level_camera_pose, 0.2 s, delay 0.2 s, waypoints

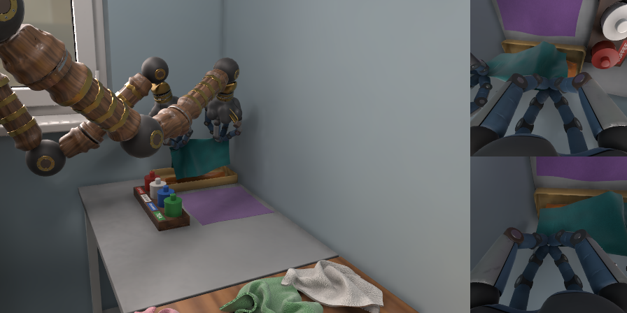R -37 371 1442, -5 89 46, -94 -19 27, 8, tips 0 -15 175, 13 -2 174, -1 12 174, -12 0 173. L -188 379 1365, 19 91 37, -27 41 -87, 6, tips 0 14 175, 12 2 175, -1 -11 174, -12 0 176. Base. Camera 1341, 1 30 96, 100 -3 0
R491593610495589546406481527008t500500500i500500500m500500500r500500500 L453595591519591537473541413006t500500500i500500500m500500500r500500500 B500500500

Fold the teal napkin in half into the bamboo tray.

R501592589502589546413479544000t500501499i496502497m501496497r503500497 L459594579523591535456542421000t500497498i492498496m501506497r508500496
